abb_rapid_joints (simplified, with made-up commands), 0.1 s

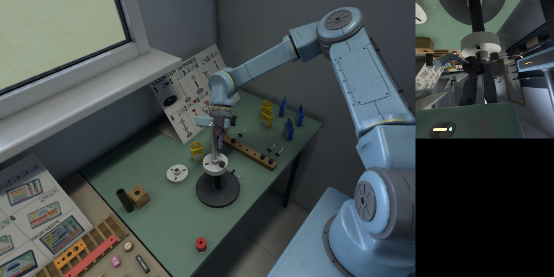R joints 54 70 63 102 -48 73 -123, 503 -32 195, -31 57 -76, -88 -48 0, 13. Torso joints 573. Base. Camera 126 354 738, 54 -49 -69, -73 -68 -8
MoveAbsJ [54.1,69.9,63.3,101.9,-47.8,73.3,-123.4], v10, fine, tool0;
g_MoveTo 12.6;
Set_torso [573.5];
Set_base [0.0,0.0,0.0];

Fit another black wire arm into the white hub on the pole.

MoveAbsJ [54.0,70.9,62.7,101.6,-48.4,72.8,-124.2], v50, fine, tool0;
g_MoveTo 0.0;
